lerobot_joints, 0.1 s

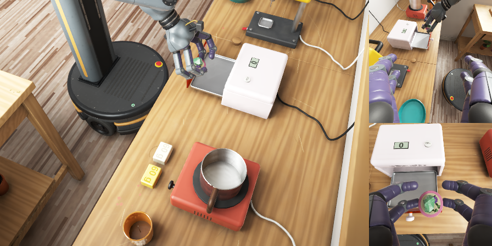R joints -41 110 23 119 -124 41 -27, 619 -314 102, 63 -1 -78, -1 -100 1, 47, tips 22 -34 156, 22 33 155, -22 34 156, -22 -34 156. L joints 26 50 -16 114 -83 83 -133, 524 84 279, 9 -75 -65, -99 -14 3, 151, tips 22 88 176, 22 -88 176, -22 -88 176, -22 88 176. Torso joints 610. Camera 817 -981 839, -20 51 -84, 92 38 1
{"right_j1.pos": -41.0, "right_j2.pos": 109.6, "right_j3.pos": 22.9, "right_j4.pos": 119.2, "right_j5.pos": -124.1, "right_j6.pos": 40.5, "right_j7.pos": -27.0, "right_grip.pos": 31, "right_thumb_x.pos": 22.1, "right_thumb_y.pos": -33.5, "right_thumb_z.pos": 155.7, "right_index_x.pos": 22.1, "right_index_y.pos": 32.6, "right_index_z.pos": 155.5, "right_middle_x.pos": -22.1, "right_middle_y.pos": 34.2, "right_middle_z.pos": 156.5, "right_ring_x.pos": -22.1, "right_ring_y.pos": -34.3, "right_ring_z.pos": 156.4, "left_j1.pos": 25.8, "left_j2.pos": 49.6, "left_j3.pos": -15.8, "left_j4.pos": 113.6, "left_j5.pos": -82.8, "left_j6.pos": 82.8, "left_j7.pos": -133.0, "left_grip.pos": 100, "left_thumb_x.pos": 22.1, "left_thumb_y.pos": 87.6, "left_thumb_z.pos": 175.9, "left_index_x.pos": 22.1, "left_index_y.pos": -87.7, "left_index_z.pos": 175.8, "left_middle_x.pos": -22.1, "left_middle_y.pos": -87.7, "left_middle_z.pos": 175.8, "left_ring_x.pos": -22.1, "left_ring_y.pos": 87.7, "left_ring_z.pos": 175.8, "t1.pos": 609.8}

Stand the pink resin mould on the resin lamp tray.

{"right_j1.pos": -48.5, "right_j2.pos": 117.7, "right_j3.pos": 29.0, "right_j4.pos": 116.1, "right_j5.pos": -124.5, "right_j6.pos": 39.3, "right_j7.pos": -20.1, "right_grip.pos": 31, "right_thumb_x.pos": 22.1, "right_thumb_y.pos": -33.3, "right_thumb_z.pos": 156.2, "right_index_x.pos": 22.1, "right_index_y.pos": 32.8, "right_index_z.pos": 155.6, "right_middle_x.pos": -22.1, "right_middle_y.pos": 25.4, "right_middle_z.pos": 153.7, "right_ring_x.pos": -22.1, "right_ring_y.pos": -25.8, "right_ring_z.pos": 153.5, "left_j1.pos": 25.8, "left_j2.pos": 49.6, "left_j3.pos": -15.7, "left_j4.pos": 113.5, "left_j5.pos": -82.7, "left_j6.pos": 82.8, "left_j7.pos": -133.2, "left_grip.pos": 100, "left_thumb_x.pos": 22.1, "left_thumb_y.pos": 87.6, "left_thumb_z.pos": 175.9, "left_index_x.pos": 22.1, "left_index_y.pos": -87.7, "left_index_z.pos": 175.8, "left_middle_x.pos": -22.1, "left_middle_y.pos": -87.7, "left_middle_z.pos": 175.8, "left_ring_x.pos": -22.1, "left_ring_y.pos": 87.7, "left_ring_z.pos": 175.8, "t1.pos": 609.7}
